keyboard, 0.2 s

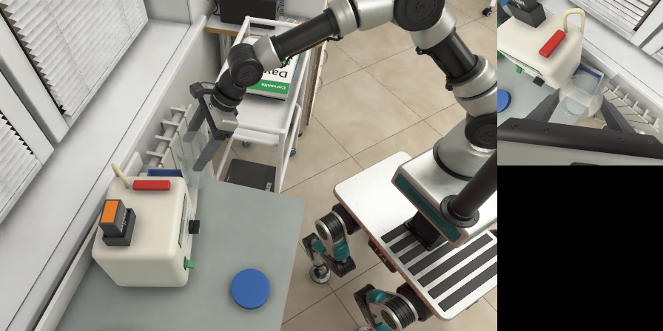R -148 747 585, -49 85 -19, -35 1 94, 89. Camera 1808, -1 81 59, 100 1 0

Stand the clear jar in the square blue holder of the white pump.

> a45 s5 q2 x10
